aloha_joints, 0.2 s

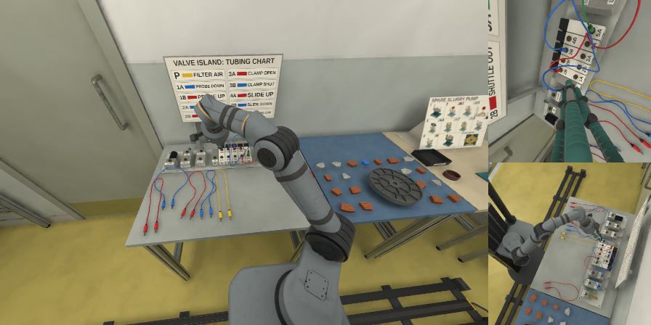R joints 36 -82 38 54 -48 80 59, 648 221 158, 53 -1 -85, -43 -87 -26, 14. Torso joints 597. Base. Head -5 44. Camera 22 161 635, 72 -6 -69, -9 -100 0
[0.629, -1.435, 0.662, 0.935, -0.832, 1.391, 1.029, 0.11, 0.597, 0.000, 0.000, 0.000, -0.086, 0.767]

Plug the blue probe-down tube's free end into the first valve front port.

[0.748, -1.555, 0.745, 0.978, -0.839, 1.194, 1.177, 0.00, 0.597, 0.000, 0.000, 0.000, -0.086, 0.767]
